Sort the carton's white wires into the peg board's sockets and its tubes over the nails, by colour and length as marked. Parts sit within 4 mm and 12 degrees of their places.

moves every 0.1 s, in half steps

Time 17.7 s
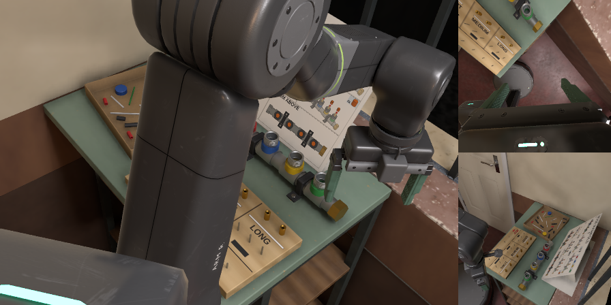C546 R560656373500600500600500500110e501547323

R497498499
B501503497
B502511490
B505522480
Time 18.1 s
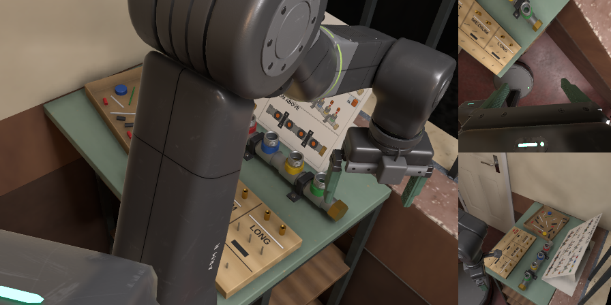C546 R559656372500600500600500498110e499547323

B507533470
B510543461
B512550454
B514556449
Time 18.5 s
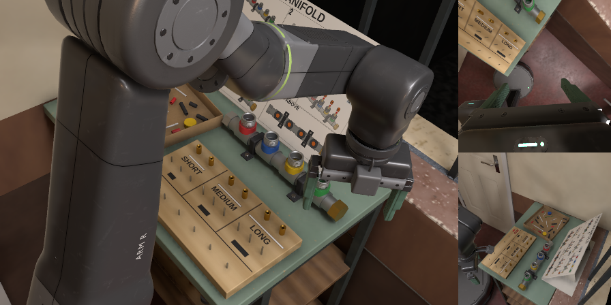C546 R550656366500600500599500486110e486547325

R500500500 B515560445
B516562442
B516563442
B515561444
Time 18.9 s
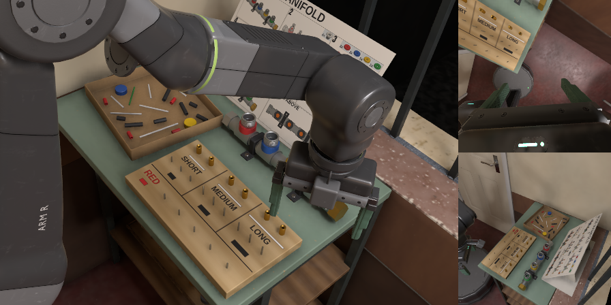C546 R537656360500600500595500468110e467547331

B514557447
B513551452
B511544459
B508535468
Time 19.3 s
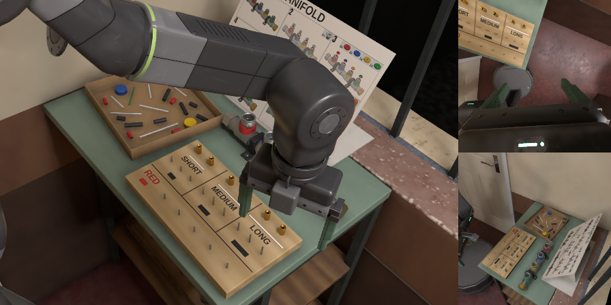C546 R526656358500600500589500455110e452547339

B505525477
B503514487
hold
hold
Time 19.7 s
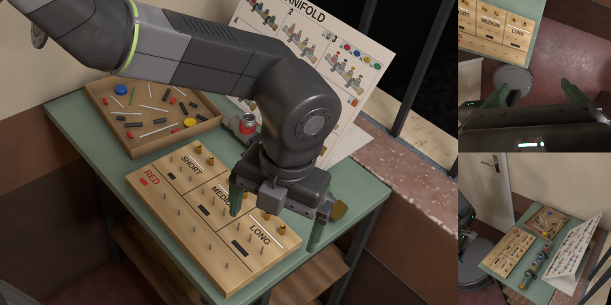C546 R523656357500600500588500452110e447547342

hold
hold
hold
R490500514503504497460
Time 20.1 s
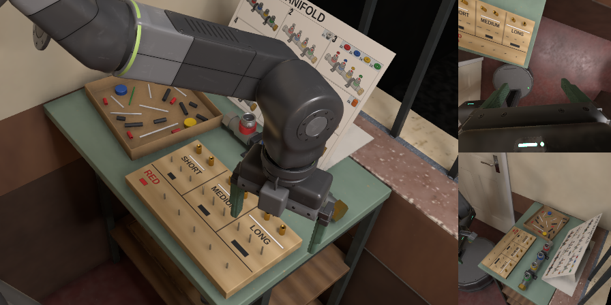C546 R523656357500600500588500452110e447547342

R483502534506508493460
R472506560509512490460
R463512583512516487500
R458518593512516487500
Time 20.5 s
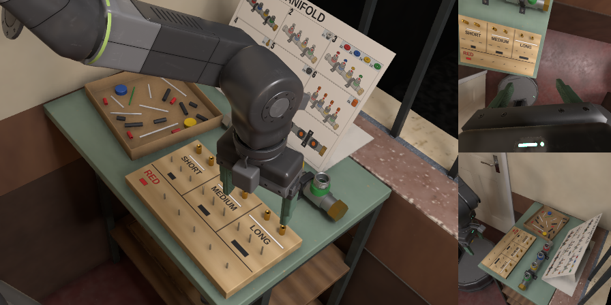C546 R517658372509599507582497443078e442545343

R455520596512514487460
R456522598510514488460
R454524599511512489470
R457526600512512491500
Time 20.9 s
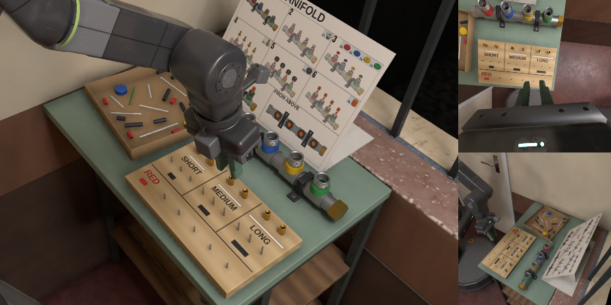C546 R507663394519597513576494435020e437545349

R456524598510512492500
R456526598509510490500
R456528598509510490500
R458528597510510492500
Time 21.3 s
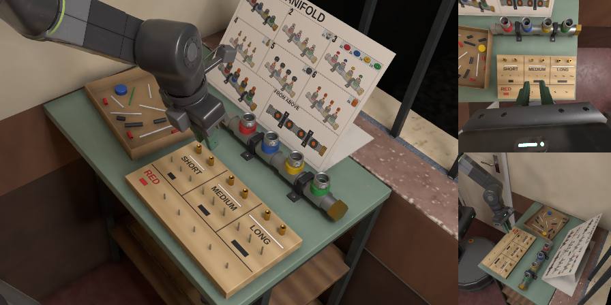C546 R498669416527595517569493428020e436548359

R457528595510510492500
R457530595509510490500
R457530595509510490500
R457532595510510492500
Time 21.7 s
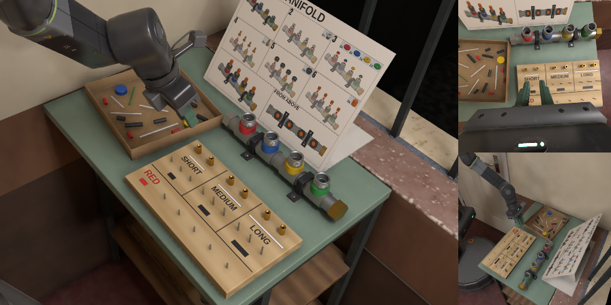C546 R488676437534592520563493422020e434553374

R457534595512512491500
R458536593511512489500
R458536593511512489500
R460538592511512489500
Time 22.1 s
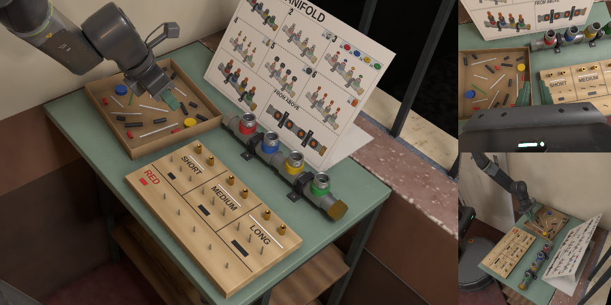C546 R479684458543587523554495416020e431562389

R461542590512514487500
R464546584514516486500
R466550575516518485500
R478544549514516486500
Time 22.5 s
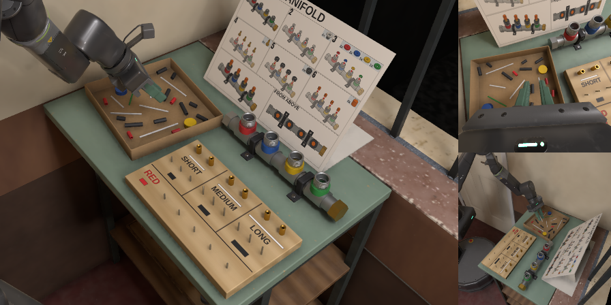C546 R471695476555580524543498410020e426575406

R490530523511512489500
R498514507
hold
R503500497502500499500
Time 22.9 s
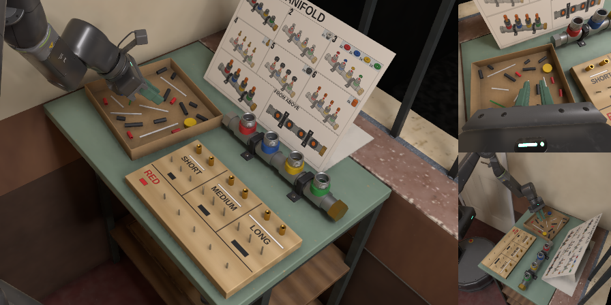C546 R470698477559577525539500408020e425580410

R501498497
hold
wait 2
R500498496
R502496495
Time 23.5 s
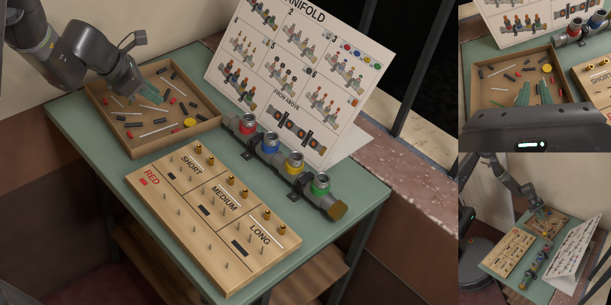C546 R470698477559577525539500408020e425580410

hold
hold
hold
R501524497
R502548495498502501500
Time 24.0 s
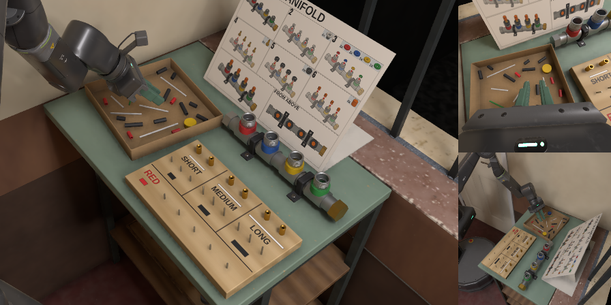C546 R471700477559577525539500408020e426581411

R504558494
R502554495
R502542495
R501526497
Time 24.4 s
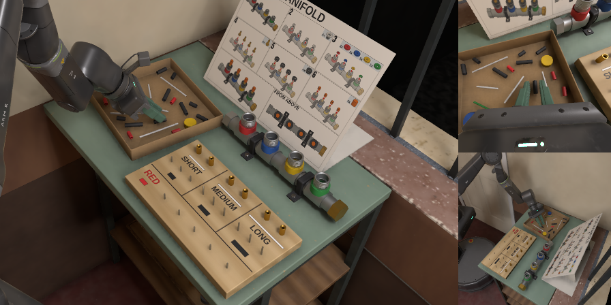C546 R471711476559577524538499407020e428589417

R501514497
R501506497
R499502498
R499500498
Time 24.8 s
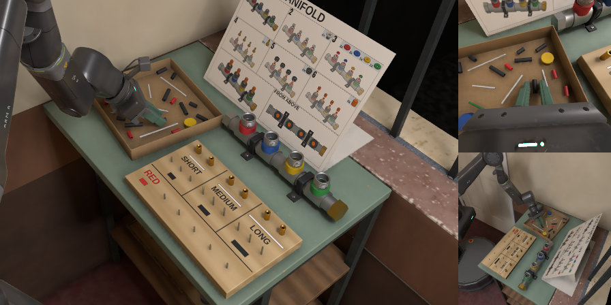C546 R471714476559577524538500407020e428591418

R501500497500500500481
R501498497
hold
R499498498
hold
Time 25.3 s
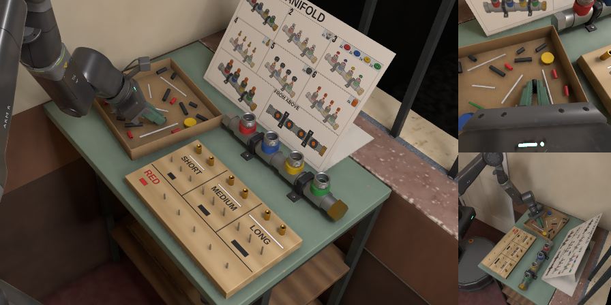C546 R471714476559577524538500407009e428591418

hold
R501498497
R500490496499502503500
R502482493497502510500
R506476489496502517500
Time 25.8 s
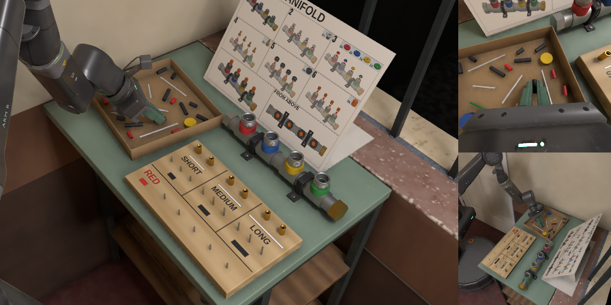C546 R471712476557579522537500407009e428589416

R509474484494502524500
R511474479493504526500
R512474474493504526500
R513474467491504527500
